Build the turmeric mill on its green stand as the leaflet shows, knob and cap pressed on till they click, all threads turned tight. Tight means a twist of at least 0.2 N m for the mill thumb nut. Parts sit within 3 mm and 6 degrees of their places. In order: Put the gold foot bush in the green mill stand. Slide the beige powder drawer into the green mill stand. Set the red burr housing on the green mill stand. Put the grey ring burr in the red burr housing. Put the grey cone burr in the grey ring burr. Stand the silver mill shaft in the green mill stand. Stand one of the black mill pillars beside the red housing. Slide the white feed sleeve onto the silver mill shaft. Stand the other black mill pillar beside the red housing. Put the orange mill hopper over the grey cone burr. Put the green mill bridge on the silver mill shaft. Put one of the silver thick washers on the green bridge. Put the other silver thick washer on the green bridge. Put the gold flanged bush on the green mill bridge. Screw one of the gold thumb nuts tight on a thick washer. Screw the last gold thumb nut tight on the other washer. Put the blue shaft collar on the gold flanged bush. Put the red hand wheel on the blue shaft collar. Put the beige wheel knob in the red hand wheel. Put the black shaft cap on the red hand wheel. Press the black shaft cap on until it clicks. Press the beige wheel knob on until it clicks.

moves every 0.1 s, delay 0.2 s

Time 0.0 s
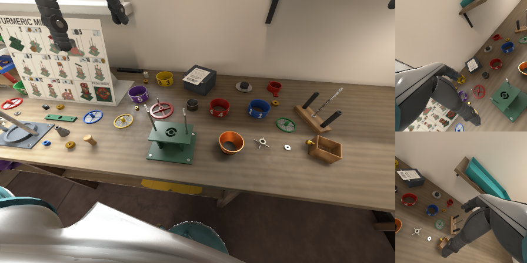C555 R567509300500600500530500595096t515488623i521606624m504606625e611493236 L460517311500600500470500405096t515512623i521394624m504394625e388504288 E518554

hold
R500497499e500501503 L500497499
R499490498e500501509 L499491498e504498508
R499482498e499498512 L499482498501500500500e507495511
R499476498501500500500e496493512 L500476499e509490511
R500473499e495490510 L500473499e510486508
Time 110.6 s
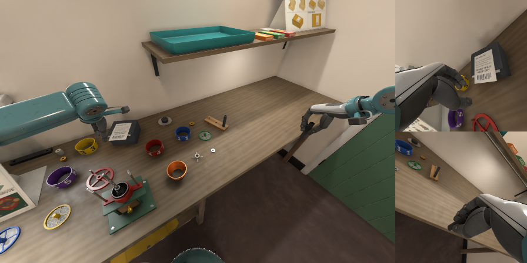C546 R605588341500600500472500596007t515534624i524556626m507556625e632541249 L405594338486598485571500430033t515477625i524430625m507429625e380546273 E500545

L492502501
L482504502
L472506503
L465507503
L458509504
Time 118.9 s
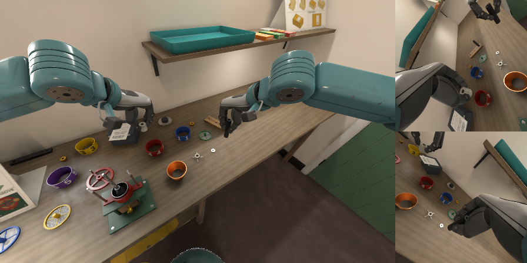C546 R524574328500600500449500586007t515534625i524556626m506555625e606537288 L456569325483598510451500413014t515468624i524439626m506438625e383536277 E500545

B494490554
B492488564
L501500500 B491487570
B491487572
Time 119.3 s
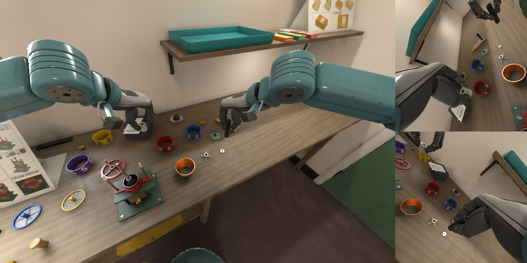C546 R524574328500600500449500586007t515533625i524555626m506555625e605537289 L456569325483598510451500413014t515468624i524439626m506438625e383536274 E500545

B492487572
B492488568
B493489561
B494490552
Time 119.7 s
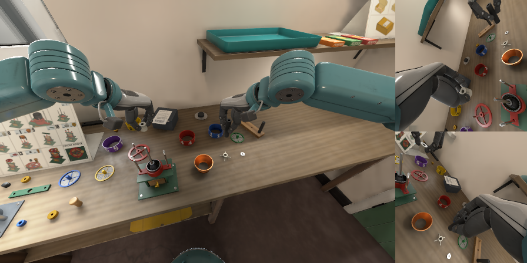C546 R524574328500600500449500586007t515533625i524555626m506555625e606537287 L456569326483598510451500413014t515468624i524439626m506438625e384536278 E500545

B495492540
B497495526
B499499511
hold
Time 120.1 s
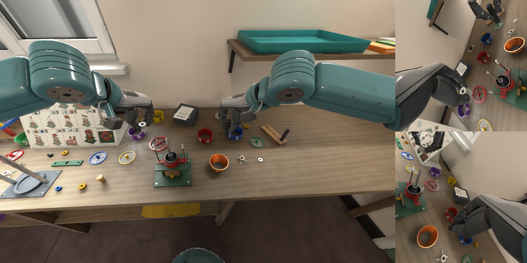C546 R524574328500600500449500586007t515533625i524555626m506555625e606537287 L456569326483598510451500413014t515468624i524439626m506438625e384536278 E500545

hold
hold
hold
hold
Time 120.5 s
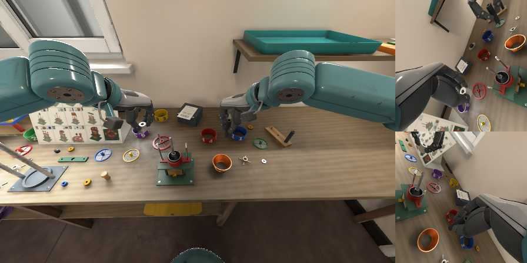C546 R524574328500600500449500586007t515533625i524555626m506555625e606537287 L456569325483598510451500413014t515468624i524439626m506438625e384536278 E500545

L509498498
L520495496
L531492495
L536491494500499500500
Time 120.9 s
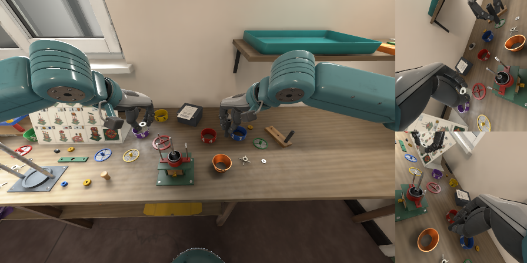C546 R524574328500600500449500586007t515533625i524555626m506555625e606537287 L458568325483598510451500413014t515468624i524439626m506438625e387536281 E500545

L535494493
L530499494
Rt500509497i499494497m500498499 L521505496
L512509498
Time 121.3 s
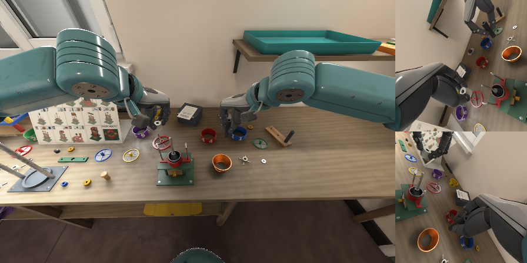C546 R524574328500600500449500586007t515533625i524555626m506555625e606537287 L470565323482598510451500413014t515468624i524439626m506438625e396533288 E500545

L505508499
hold
hold
hold
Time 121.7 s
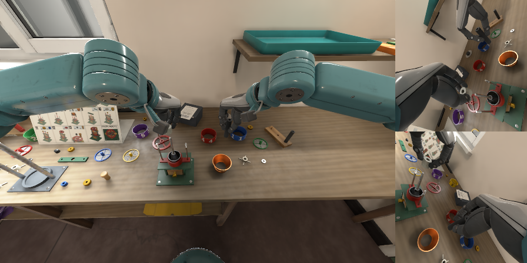C546 R524574328500600500449500586007t514534625i524555625m506556625e606537287 L477568322482598510452500413014t515468624i524439626m506438625e401534292 E500545

hold
L499501500501500499500t500492498i499505498m500503499
L499503501
L499505501
L500506500500500499500
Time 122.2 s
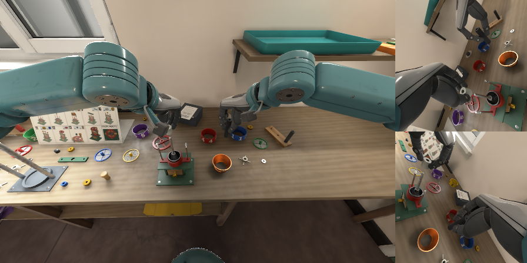C546 R524574328500600500449500586007t514534624i524555625m506556625e606537287 L476569322483598511451501413014t514468624i524439625m506438625e400535291 E500545

L500506500
L499506500500500499500
L499506500500500499500
L500506500
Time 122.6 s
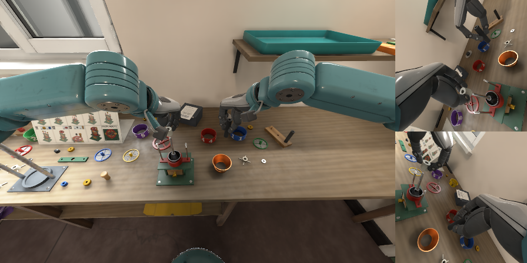C546 R524574328500600500449500586007t514534624i524555625m506556625e606537287 L476571322484598511452502413014t514468624i524439625m506438625e400536291 E500545

L500505500500500499500e496499498
L500505500e496499498
Rt502509498 L499505500501500499500e497503498
L500506500
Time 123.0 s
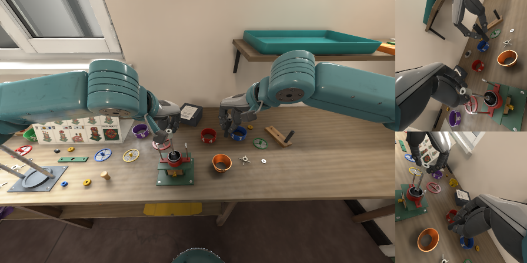C546 R524574328500600500449500586007t514534624i524555625m506556625e606537287 L476573322486598510452502413014t514468624i524439625m506438625e399537291 E500545

L500506501
L500505501
L500505500
L500505499
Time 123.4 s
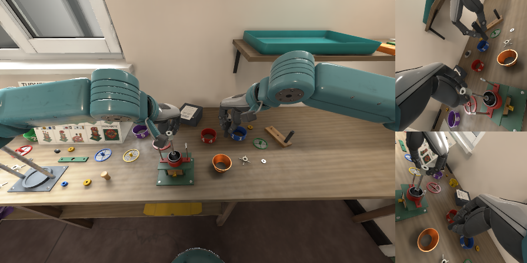C546 R524574328500600500449500586007t515534625i525555625m506556625e606537287 L476576322486598511452503413014t514468624i524439625m506438625e398539290 E500545

L500504500
L500502500t502492498
hold
hold
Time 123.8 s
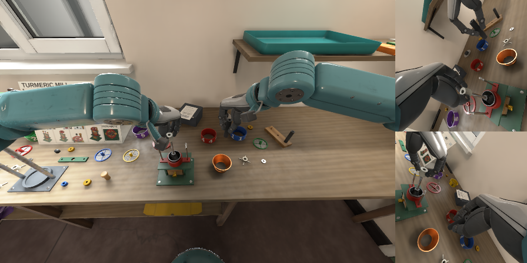C546 R524574328500600500449500586007t515534625i525555625m506556625e606537287 L476577322486598511452503413014t514468624i524439625m506438625e398540290 E500545

L501507500
L501516499499500501500
L501525499
L501529499
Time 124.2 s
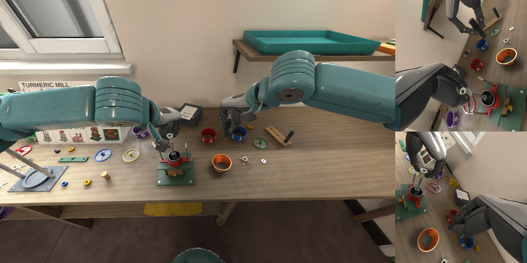C546 R524574328500600500449500586007t515534625i525555625m506556625e606537287 L476579322486598511452503413014t515468624i524439625m506438625e398540290 E500545

L501531499
L501528499501501500500
L501521500
L500514499t501494499i500503499e500505499
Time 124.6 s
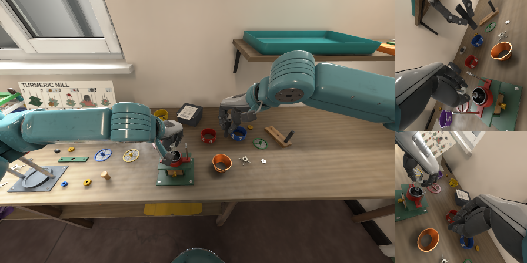C546 R524574328500600500449500586007t515534625i525555625m506556625e606537287 L477592322485598511451502413014t515468624i524439625m506438625e398549290 E500545

L500507500t500498500i500501500m500501500
Lt500501500i500499500m500499500
Lt500501500m500498500
Lt500502500i500498500m500498500
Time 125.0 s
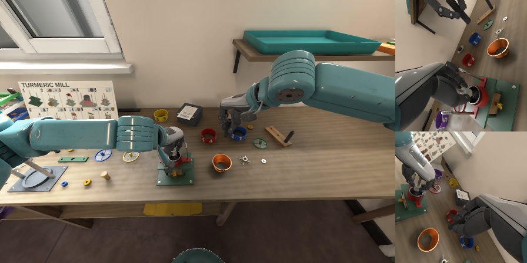C546 R524574328500600500449500586007t515534625i525555625m506556625e606537287 L477596322485598511451503413016t515469625i524439625m506438625e398550289 E500545

Lt500502500i500497500m500497500
Lt500506500i500494500m500494500
Lm500495500
Lt501504500i500496500
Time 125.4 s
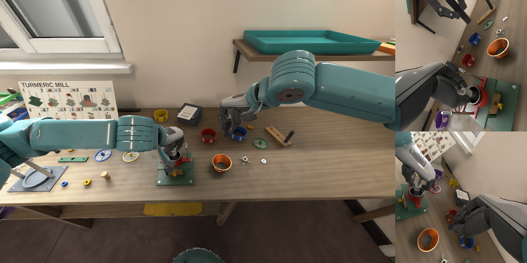C546 R524574328500600500449500586007t515534625i525555625m506556625e606537287 L477596322485598511451503413020t514471625i524436625m506435625e398550289 E500545

hold
Li500499500
hold
hold
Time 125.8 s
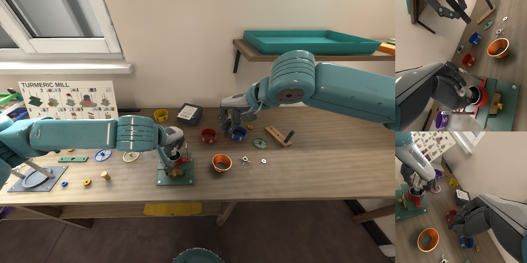C546 R524574328500600500449500586007t515534625i525555625m506556625e606537287 L477596322485598511451503413029t515475625i524431625m506431625e398550289 E500545

hold
L500490500
L500479500
L500467500
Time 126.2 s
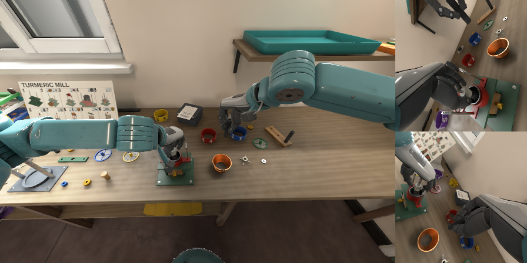C546 R524574328500600500449500586007t515534625i525555625m506556625e606537287 L477596322485598511451503413029t515476625i524431625m506431625e398550289 E500545

R499500500 L500461500t500502500i500498500m501498500
R492499499 L500460500t500508500i500492500m501492500
R484497497 L498464500499499500500t500513500i500487500m500487500e501477501
R474496496 L491471499498498498500t500517500i500483500m500483500
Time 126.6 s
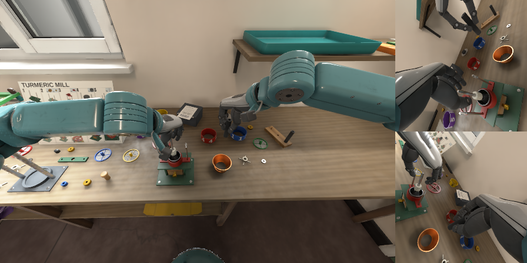C546 R523574328500600500450500586007t515534625i525555625m506556625e606537287 L477582322485598511451503413031t515476625i524430625m506430625e398544290 E500545

R468495495 L481478498498497497500t500518500i500482500m500482500
R461495494 L470484496497496496500t500519500i500482500m500482500
R457494494 L462488495496495495500t500517499i500485500m500484500
R458495494500499500500 L461496495496495494500m500489500
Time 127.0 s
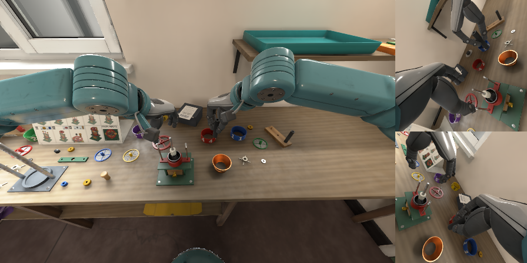C546 R512572326500600500449500586007t515534625i525555625m506556625e598535292 L472571321488599509453502412070t515495625i524410626m507410626e395537288 E500545

R462497494e466491512 L466505495497495495500i500495500
R469501495e471494509 L475515496497496496500
R475504496 L483521498497497496500
R483508498 L490522499497497497500
